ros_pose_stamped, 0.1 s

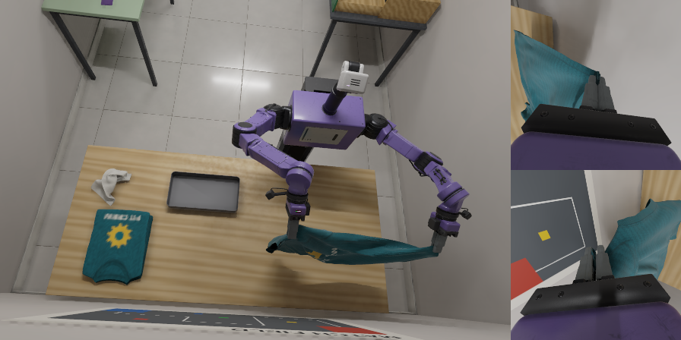R 652 -195 1443, 76 1 -64, -64 -1 -76, 9. L 660 342 1404, 77 1 -64, 64 1 77, 5. Base. Camera 851 -409 2479, -38 7 -92, -5 99 10
right_pose: {position: {x: 0.6520, y: -0.1952, z: 1.4432}, orientation: {x: -0.646, y: 0.636, z: -0.296, w: 0.300}}
right_gripper: {position: 0.0087}
left_pose: {position: {x: 0.6597, y: 0.3420, z: 1.4039}, orientation: {x: 0.636, y: 0.646, z: 0.299, w: 0.297}}
left_gripper: {position: 0.0045}
base: {forward: 0.0000, left: 0.0000, turn_left: 0.000}

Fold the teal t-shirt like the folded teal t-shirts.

right_pose: {position: {x: 0.6727, y: -0.1964, z: 1.4867}, orientation: {x: -0.623, y: 0.615, z: -0.338, w: 0.346}}
right_gripper: {position: 0.0005}
left_pose: {position: {x: 0.6769, y: 0.3432, z: 1.4470}, orientation: {x: 0.614, y: 0.623, z: 0.346, w: 0.340}}
left_gripper: {position: 0.0057}
base: {forward: 0.0002, left: 0.0000, turn_left: 0.001}
